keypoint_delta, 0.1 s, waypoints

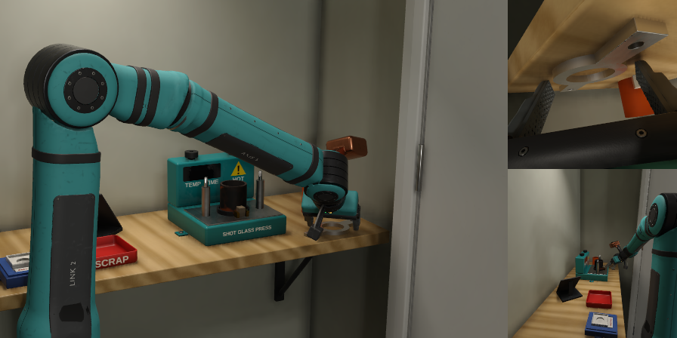R 181 556 1739, 16 65 74, -98 0 21, 88. Camera 573, 0 25 97, 100 -2 0

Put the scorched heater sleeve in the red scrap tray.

R492470477500500501500500501
